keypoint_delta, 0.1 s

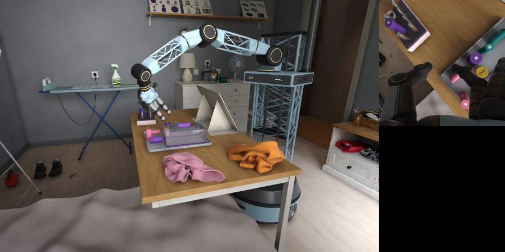R -240 316 1307, 5 86 51, 84 24 -48, 45, tips 0 -35 176, 30 125 157, 0 33 178, -30 125 157. Base. Camera 1223, 0 30 95, 100 0 0

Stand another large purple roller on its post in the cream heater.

R505493485525521475509509463t500500500i500500500m500501500r500501500 B500500500
